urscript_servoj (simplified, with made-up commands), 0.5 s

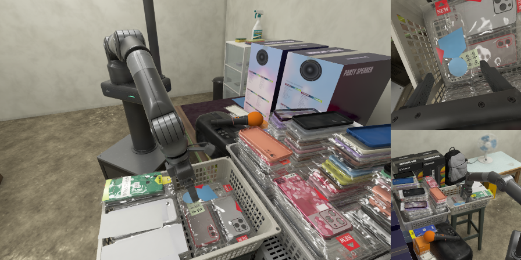R joints -55 76 -2 41 17 61 -88, 480 677 243, -15 16 -98, 71 71 1, 93. Camera 840 898 715, -74 -40 -53, -46 89 -3
servoj([-0.9585, 1.3315, -0.0374, 0.7206, 0.2886, 1.0605, -1.5423])
rq_move(39)

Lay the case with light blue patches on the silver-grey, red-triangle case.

servoj([-0.9504, 1.4143, -0.0285, 0.6575, 0.2826, 1.0418, -1.5483])
rq_move(76)
